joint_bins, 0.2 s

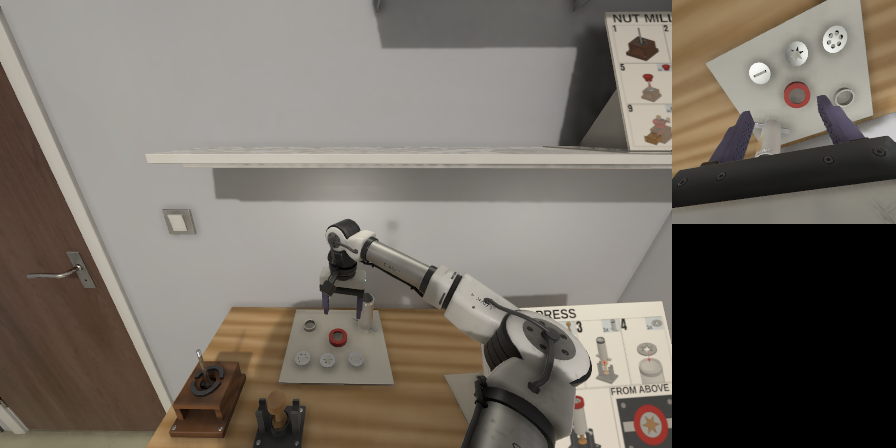R joints 49 100 -79 101 -78 99 -119, 732 26 162, -1 0 -100, 12 99 0, 76. Torso joints 627. Base. Camera 263 7 606, 92 7 -38, 8 -100 0

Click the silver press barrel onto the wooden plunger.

123 127 125 98 123 129 108 177 128 128 128 128
